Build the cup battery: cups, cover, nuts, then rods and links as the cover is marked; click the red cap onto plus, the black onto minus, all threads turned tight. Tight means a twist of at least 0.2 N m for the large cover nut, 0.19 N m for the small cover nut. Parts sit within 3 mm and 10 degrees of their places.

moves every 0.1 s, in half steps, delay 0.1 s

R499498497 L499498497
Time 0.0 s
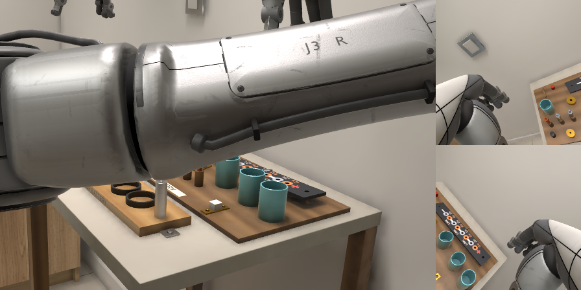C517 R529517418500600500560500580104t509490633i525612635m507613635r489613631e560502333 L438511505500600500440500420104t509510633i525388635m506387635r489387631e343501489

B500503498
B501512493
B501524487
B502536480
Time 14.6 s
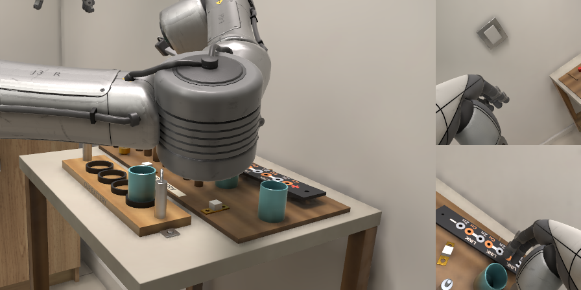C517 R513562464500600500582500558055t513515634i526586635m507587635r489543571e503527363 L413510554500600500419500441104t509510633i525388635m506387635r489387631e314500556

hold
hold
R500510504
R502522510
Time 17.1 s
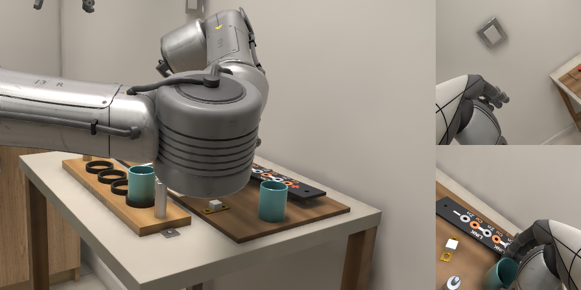C517 R514572465500600500582500558037t514523634i526576635m507577635r489544567e503532364 L413510554500600500419500441104t509510633i525388635m506387635r489387631e314500556

Rt501511498i499493499m500494499r500500497
R498496499t501512498r500501497
R498492499t501512498r500501497
R497482496t500512498r500501497
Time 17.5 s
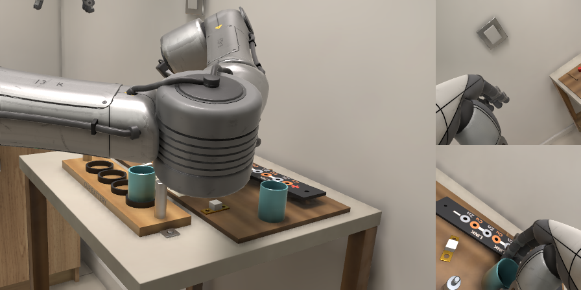C517 R514571466500600500582500558037t514523634i526576635m507577635r489544563e503532364 L413510554500600500419500441104t509510633i525388635m506387635r489387631e314500556

R495454496499500502500t500512498r500501498
R491426496496500503500t500512498i499494499
R480414490496500503500t501513498r500502499
R463418484496498503500t501512498
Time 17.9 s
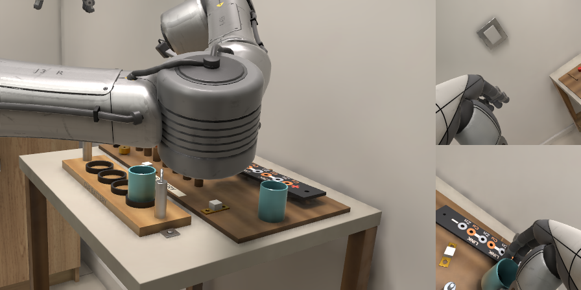C517 R512559465499600499582502558037t514523634i525576636m507577635r489546561e503525365 L413510554500600500419500441104t509510633i525388635m506387635r489387631e314500556

R443436475497498505500t501513498i499493499
R428460470497500505500t501515497i499492498m500493498e499486502
R415488465497500505500t501517496i499491498m500492497e500500496
R409512463496500505500t501518496
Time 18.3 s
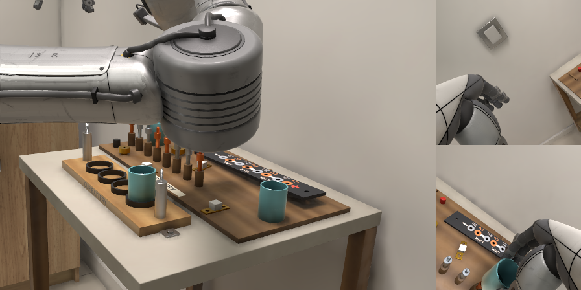C517 R498550459496600497581505558037t514523634i525576635m507576635r489547560e503521364 L413510554500600500419500441104t509510633i525388635m506387635r489387631e314500556

R407530462495500506500t501518496
R409542463495500506500t501517496
R417548465497500507500t501517496
R424548468497500505500t501517496
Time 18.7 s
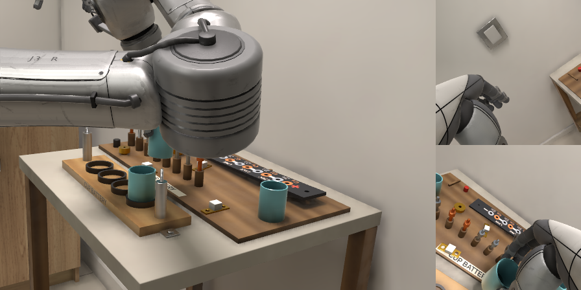C517 R480558452493600495581509558037t514523634i526576635m507576635r489547560e503523364 L413510554500600500419500441104t509510633i525388635m506387635r489387631e314500556

R439542475497500505500t501517496
R458530482t501517496e500506509
R478516490t501517496e500496500
Rt500516497i499492498m499493498
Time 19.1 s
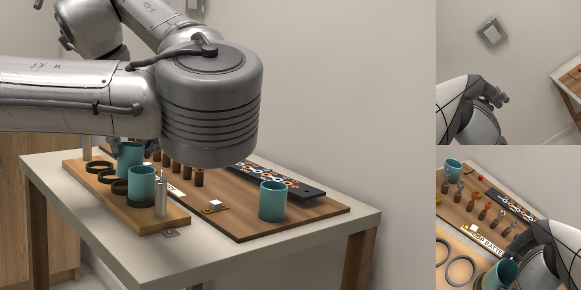C517 R471565448491599494581511558037t514523634i526576635m507576635r489547560e503524365 L413510554500600500419500441104t509510633i525388635m506387635r489387631e314500556

R498498499499500502500t500512498i499494499m499494499
Rt500512498
Rt500512498
R499502497t500512498
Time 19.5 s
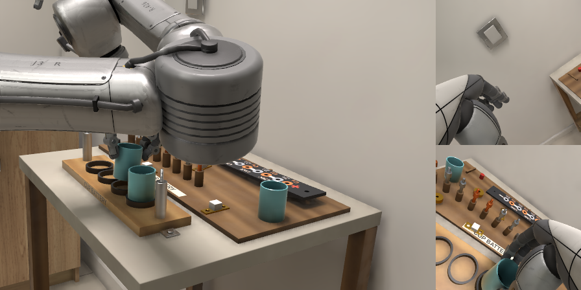C517 R471565448490599493581512557037t514523634i525576636m506576636r489547560e503524365 L413510554500600500419500441104t509510633i525388635m506387635r489387631e314500556

R497510496t500512498
R497518496501500498500t500513498
R497520496t500513498
R499516497t500513498
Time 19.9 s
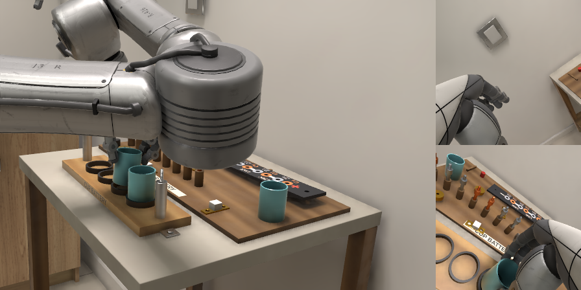C517 R471568448491599493581511558037t514523634i525576636m506576636r489547560e503526365 L413510554500600500419500441104t509510633i525388635m506387635r489387631e314500556

R501508498t500512498
Rt500512498
R501498498t500512497
Rt500512497
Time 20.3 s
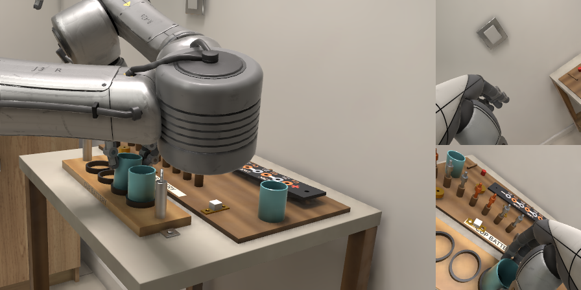C517 R471569448491599493581511558037t514523634i525576636m506576636r489547560e503526365 L413510554500600500419500441104t509510633i525388635m506387635r489387631e314500556

Rt499512498
Rt499512498
R497500496503500499500t499512498
R492504494510500489500t499513498
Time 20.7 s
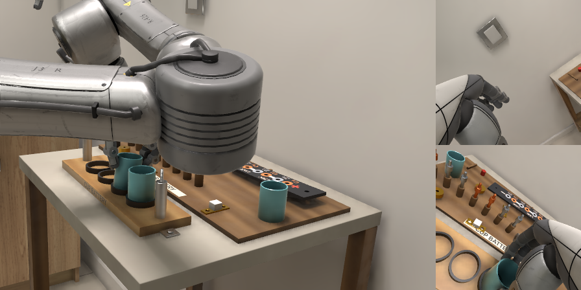C517 R471569448491599494581511558037t514523634i525576636m506576636r489547560e503526364 L413510554500600500419500441104t509510633i525388635m506387635r489387631e314500556

R487506489514500480500t499509498i500495499m500496498
R489504490510500483500t500503500i500498500m500499500
Rt500499500i500501500m500501500
hold
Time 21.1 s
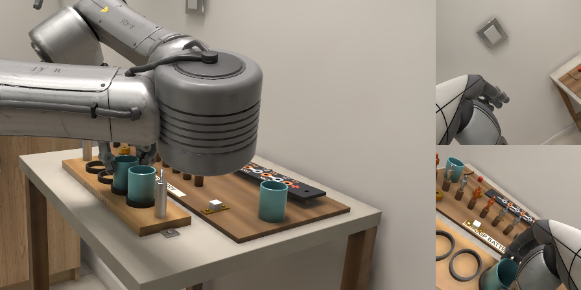C517 R470570447501600501582499558039t514521634i526577636m506577636r489547560e503526364 L413510554500600500419500441104t509510633i525388635m506387635r489387631e314500556

Ri500501500m500501500
Rt500499500i500501500m500501500
Rt500497500i500503500m500503500
Rt499494500i500507500m500507500r500499503
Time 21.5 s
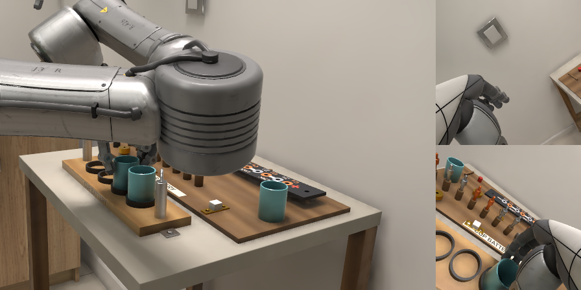C517 R470570447501600501582499558043t514520634i526579636m506579636r489547560e503526364 L413510554500600500419500441104t509510633i525388635m506387635r489387631e314500556

Ri500507500m500507500r500497506
Rt500498500r500497507
Rr500498507
hold
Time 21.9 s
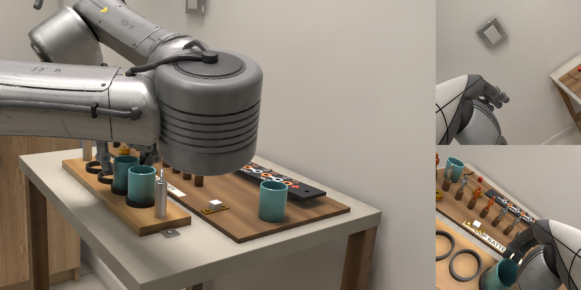C517 R470570447501600501581499558054t513516634i526585636m506586636r489543568e503526364 L413510554500600500419500441104t509510633i525388635m506387635r489387631e314500556

Rr500500503
hold
hold
R499482497
R502468496
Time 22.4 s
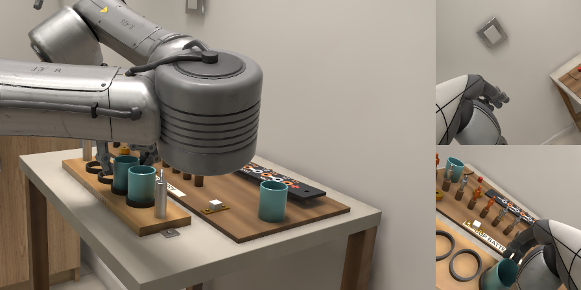C517 R470569447501600500581499558054t513516634i526586636m506586636r489543571e503526364 L413510554500600500419500441104t509510633i525388635m506387635r489387631e314500556

R516462494
R535468488t500499500i500501500
R564476478
R587484471
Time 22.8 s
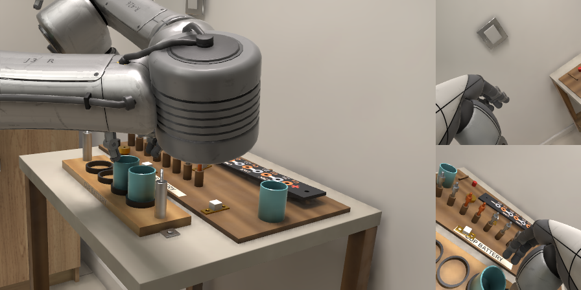C517 R477563445501600500581499558055t513515634i526586636m506586636r489543571e502522357 L413510554500600500419500441104t509510633i525388635m506387635r489387631e314500556

R600490468
R602494467
R604496468
R604498468
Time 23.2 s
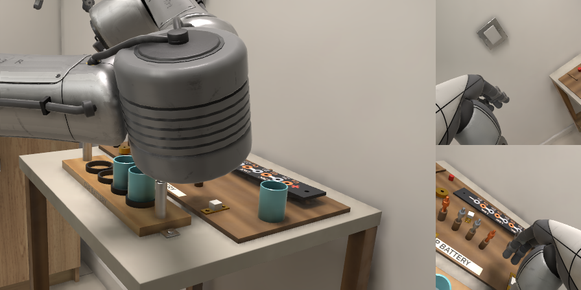C517 R498561439500600500581500558055t513515634i526586636m506586636r489543571e498520340 L413510554500600500419500441104t509510633i525388635m506387635r489387631e314500556

R602500467500500500500
R602502467
R599502470
R591502473
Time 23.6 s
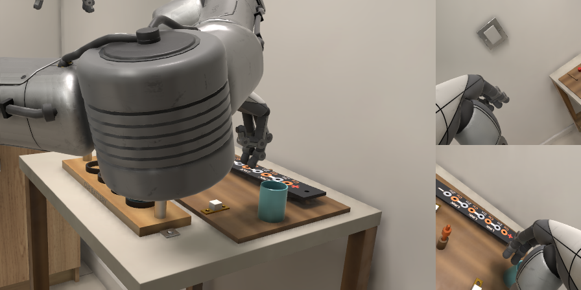C517 R519562433499600500581501558055t513515634i526586636m506586636r489543571e494520331 L413510554500600500419500441104t509510633i525388635m506387635r489387631e314500556

R573502477
R550502484
R525500490
hold
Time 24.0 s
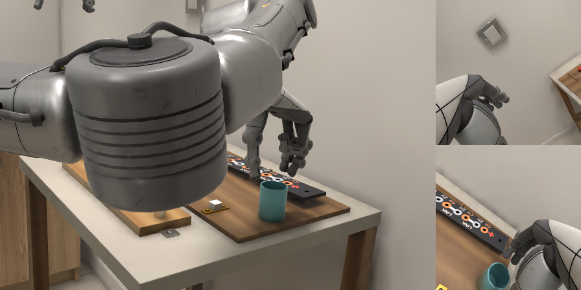C517 R531563430500600500581500558055t513515634i526586636m506586636r489543571e494521330 L413510554500600500419500441104t509510633i525388635m506387635r489387631e314500556

R498498499
R497498501
hold
hold
R500510504
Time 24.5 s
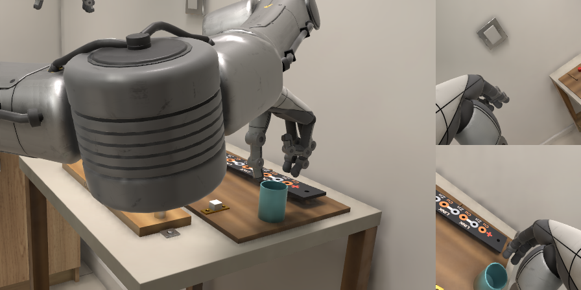C517 R531563430500600500581500558055t513515634i526586636m506586636r489543571e494521330 L413510554500600500419500441104t509510633i525388635m506387635r489387631e314500556

R501520512
R502530510
R500532504
R500532500
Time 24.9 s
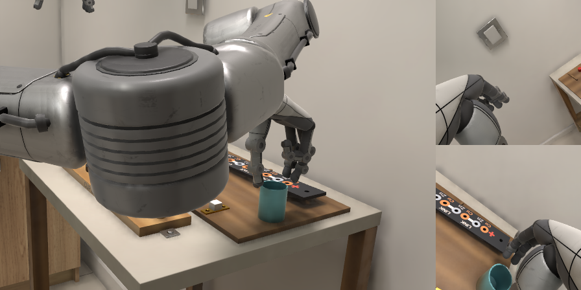C517 R532567432500600500581500558055t513515634i526586636m506586636r489543571e494524331 L413510554500600500419500441104t509510633i525388635m506387635r489387631e314500556

R496526498
R496516498
R498504499
hold
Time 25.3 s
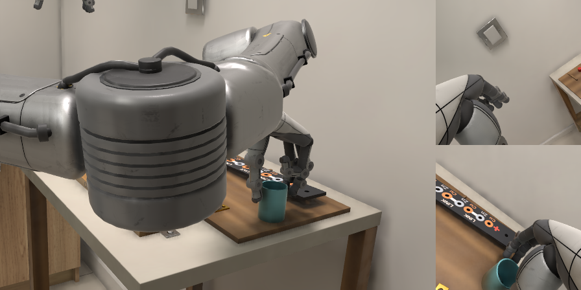C517 R532572432500600500581500558055t513515634i526586636m506586636r489543571e494525331 L413510554500600500419500441104t509510633i525388635m506387635r489387631e314500556

Rt500502500i500498500m500497500
Rt501505500i500495500m500494500
Rt501505500i500495500
Rt501505500i500494500m500494500
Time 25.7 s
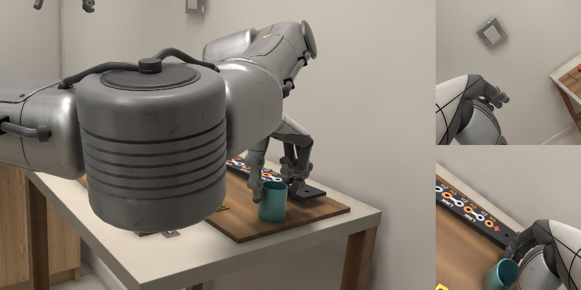C517 R532572432500600500581500558046t513519634i526582636m506581636r489543571e494525331 L413510554500600500419500441104t509510633i525388635m506387635r489387631e314500556

Rt501504500i500494500m500494500
Rt501504500i500494499m500494499
Rt500499500i500494500m500498499
Rt500501500i500499500m500498499
